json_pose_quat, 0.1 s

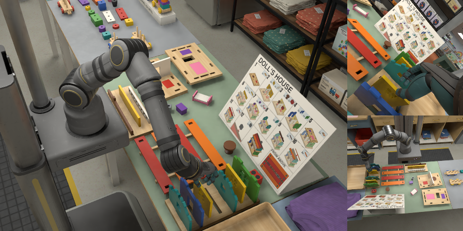R 298 -399 136, 0 1 -100, 100 2 0, 17, tips 13 25 104, 20 54 105, 5 54 105. Base. Camera -93 -981 1103, 32 64 -70, 90 -45 0
{"arm": {"position": [0.298, -0.399, 0.136], "rotation": [0.004, -0.701, -0.713, -0.001], "gripper": 0.017, "thumb": [0.013, 0.025, 0.104], "index": [0.020, 0.054, 0.105], "middle": [0.005, 0.054, 0.105]}, "base": [0.000, 0.000, 0.000]}

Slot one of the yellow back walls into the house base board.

{"arm": {"position": [0.298, -0.404, 0.130], "rotation": [-0.001, -0.707, -0.707, 0.001]}}
